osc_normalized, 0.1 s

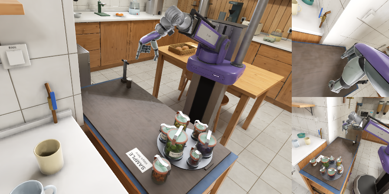R 594 -134 347, -3 3 -100, 63 -78 -4, 48, tips 15 2 122, 15 93 122, 6 37 86, -8 32 78, -18 32 70. Base. Camera 1294 390 674, -69 -48 -54, -63 77 11

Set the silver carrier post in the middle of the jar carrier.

[-0.045, -0.145, 0.016, -0.003, -0.012, 0.086, -0.02, 0.000, 0.000, 0.000, 0.000, 0.000, 0.000, 0.000, 0.000, 0.000, 0.000, 0.000, 0.000, 0.000, 0.000, 0.000, 0.000, 0.000, 0.000]
